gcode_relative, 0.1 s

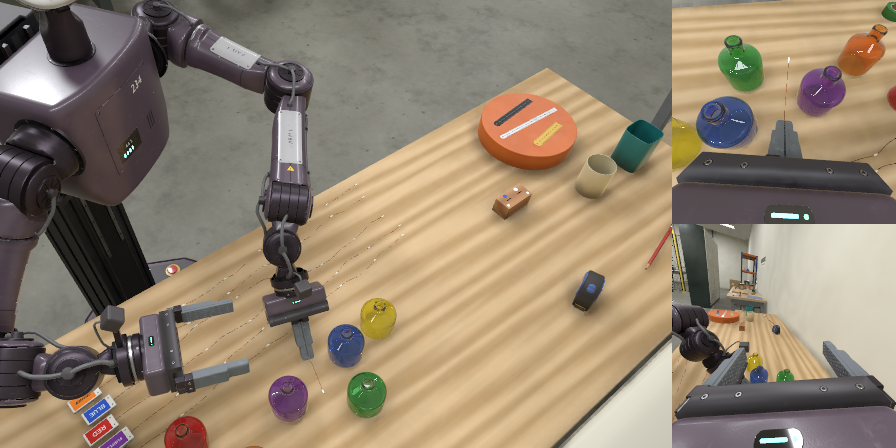R 495 -348 287, 81 58 -7, 58 -77 26, 110. L 559 -228 40, 41 -54 -74, -80 -60 0, 0. Camera 734 -666 1023, -17 59 -79, 95 31 2

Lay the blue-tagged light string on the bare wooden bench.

T2 G91 G1 X0.6 Y-1.0 Z-5.3 A0.0 B0.0 C0.0 S36.0
